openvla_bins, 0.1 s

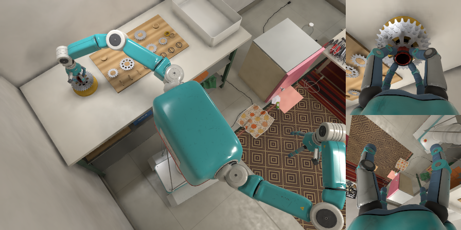R 567 140 1066, 1 37 93, -49 -81 33, 126, tips 0 -73 123, 72 0 123, 0 72 123, -72 0 123. L -540 -219 1421, 2 37 93, -68 69 -26, 38, tips 0 25 123, 26 0 123, 0 -26 123, -25 0 123. Base. Camera 1332, -1 -37 -93

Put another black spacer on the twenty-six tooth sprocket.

128 128 128 128 128 128 255 128 128 128 128 128 128 128 128 128 128 128 128 128 128 129 128 128 128 47 128 128 128 127 129 127 129 128 128 128 129 127 128 128 128
